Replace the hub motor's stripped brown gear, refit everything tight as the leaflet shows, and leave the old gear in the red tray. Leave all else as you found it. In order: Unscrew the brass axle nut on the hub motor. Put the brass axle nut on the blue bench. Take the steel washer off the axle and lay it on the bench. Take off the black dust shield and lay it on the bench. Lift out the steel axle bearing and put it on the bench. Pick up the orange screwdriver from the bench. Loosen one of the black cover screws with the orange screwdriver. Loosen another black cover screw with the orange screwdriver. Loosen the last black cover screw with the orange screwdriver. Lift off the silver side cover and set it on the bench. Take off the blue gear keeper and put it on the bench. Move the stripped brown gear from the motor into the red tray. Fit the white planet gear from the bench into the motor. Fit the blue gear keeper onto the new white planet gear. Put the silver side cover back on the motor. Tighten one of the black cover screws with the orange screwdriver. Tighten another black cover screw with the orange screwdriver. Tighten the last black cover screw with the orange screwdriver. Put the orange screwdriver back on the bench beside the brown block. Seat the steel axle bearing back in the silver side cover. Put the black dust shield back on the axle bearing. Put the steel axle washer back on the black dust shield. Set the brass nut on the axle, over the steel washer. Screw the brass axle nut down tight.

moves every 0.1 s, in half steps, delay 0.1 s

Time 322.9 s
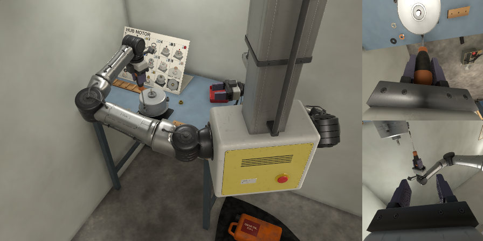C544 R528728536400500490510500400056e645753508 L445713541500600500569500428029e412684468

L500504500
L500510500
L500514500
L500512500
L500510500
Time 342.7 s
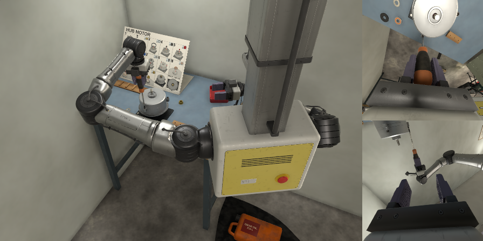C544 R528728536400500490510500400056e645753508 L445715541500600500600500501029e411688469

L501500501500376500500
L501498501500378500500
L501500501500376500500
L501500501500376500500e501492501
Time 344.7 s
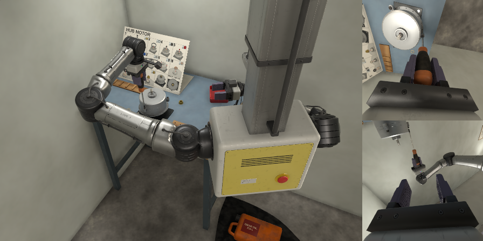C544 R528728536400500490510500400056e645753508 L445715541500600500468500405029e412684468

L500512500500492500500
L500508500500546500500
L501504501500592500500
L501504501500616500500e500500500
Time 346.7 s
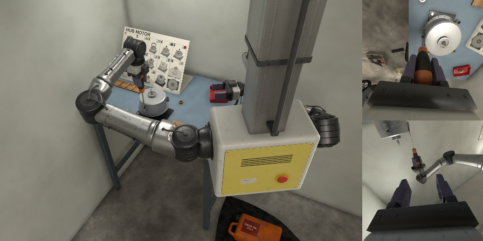C544 R528728536400500490510500400056e645753508 L445716541500600500574500567029e411688469

L499504499500622500500
L499504499500620500500
L500504500500614500500
L500504500500574500500
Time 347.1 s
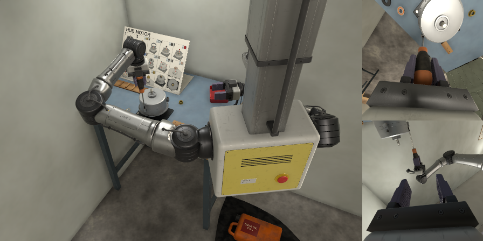C544 R528728536400500490510500400056e645753508 L445716541500600500600500498029e411689469

L500504500500530500500
hold
hold
L500496500500498500500
L501490499500488500500e501490501
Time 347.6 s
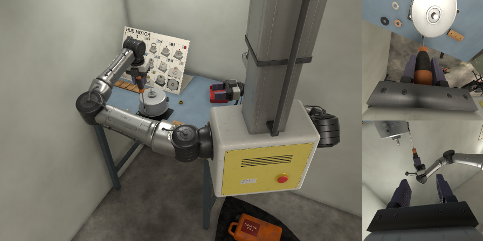C544 R528728536400500490510500400056e645753508 L445716541500600500597500477029e411689469

L501490499500448500500e500488497
L501496501500404500500e501492501
L501500501500380500500
L503500500500376500500
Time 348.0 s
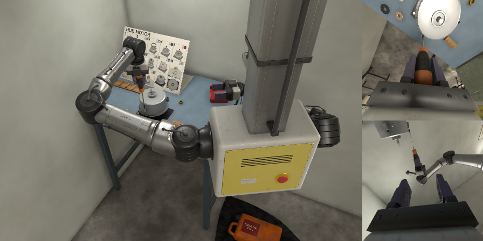C544 R528728536400500490510500400056e645753508 L445715541500600500597500523029e411687469

L501500501500378500500e501492501
L501500501500378500500
L501498501500376500500
L501498501500376500500
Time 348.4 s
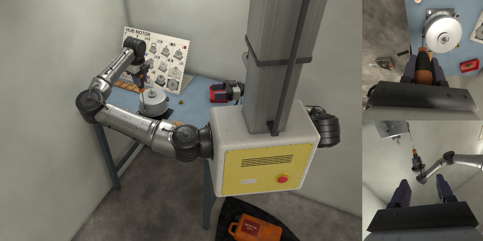C544 R528728536400500490510500400056e645753508 L446715541500600500543500590029e411687469

L499500501500376500500e501494501
L499500501500376500500
L499498501500376500500
L499500501499376499500
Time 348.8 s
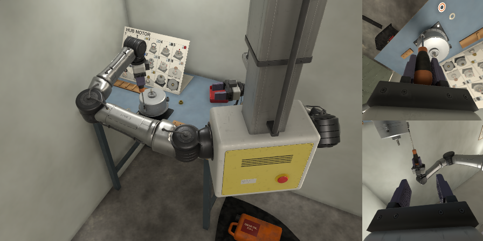C544 R528728536400500490510500400056e645753508 L446715541500600500456500590029e412686469

L499500501499376499500e501492501
L499500501500376500500
L499498501501376501500
L497500500500376500500
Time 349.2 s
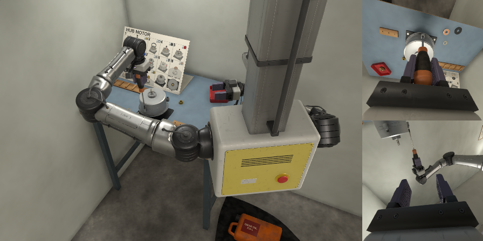C544 R528728536400500490510500400056e645753508 L445715542500600500401500511029e412685469

L499500499500376500500e500494497
L499500499500376500500
L499498499500376500500
L497498500500380500500
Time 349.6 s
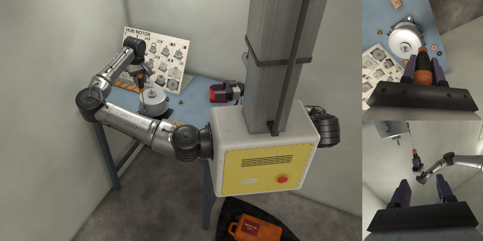C544 R528728536400500490510500400056e645753508 L445715541500600500422500437029e412685469

L499500499500398500500e498496496
L500502500500422500500
L500506500500456500500
L500512500500490500500
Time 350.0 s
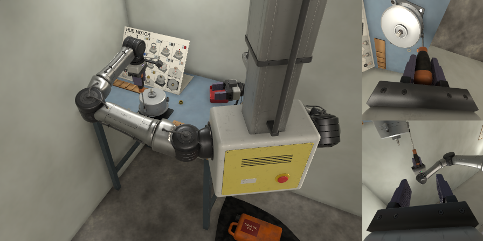C544 R528728536400500490510500400056e645753508 L445715541500600500478500402029e412684468

L500510500500546500500
L500504500500592500500e500500500
L501504501500616500500
L501504501500620500500
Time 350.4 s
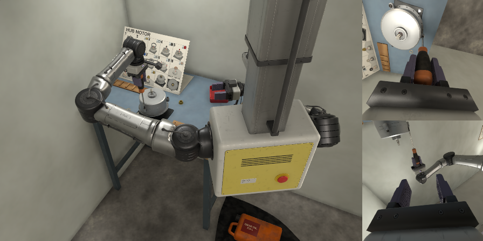C544 R528728536400500490510500400056e645753508 L445716542500600500433500425029e411685468

L503504500500622500500
L503504500500622500500e500500500
L503504500500622500500
L501504499500622500500
